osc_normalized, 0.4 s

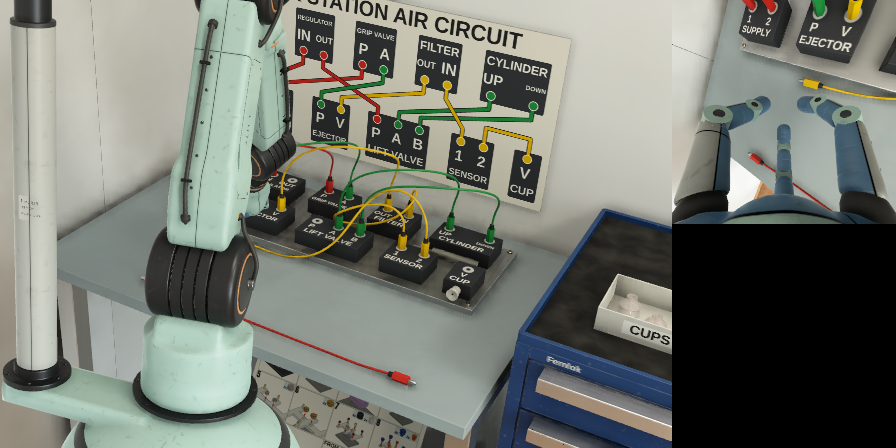R 399 144 99, 47 43 -77, -28 -75 -59, 36, tips 0 -26 147, 22 13 147, -22 13 147. Base. Camera -994 -445 934, 84 24 -49, 30 -95 6

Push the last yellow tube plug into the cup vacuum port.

[0.212, 0.076, -0.187, 0.293, 0.188, -0.460, 0.49, 0.000, 0.000, 0.000, 0.000, 0.000, 0.000, 0.000, 0.000, 0.000, 0.000, 0.000, 0.000]
